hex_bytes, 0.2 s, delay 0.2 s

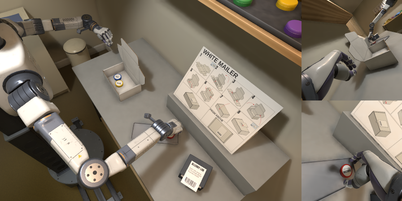R 107 950 448, 0 100 0, 72 0 70, 65, tips 15 7 124, 24 86 125, 6 87 125, -10 40 66, -21 39 60. L -279 864 1052, 51 77 -39, -61 64 47, 3, tips 15 -38 124, 23 -56 125, 7 -56 125, -10 -40 66, -22 -39 59. Base. Camera 997, 0 82 57, 100 0 0

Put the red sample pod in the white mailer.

7FD80587D800800800536800800800800800800800800800800800800800800800800800800800800800F67800800800800800800800800800800800800800800800800800800
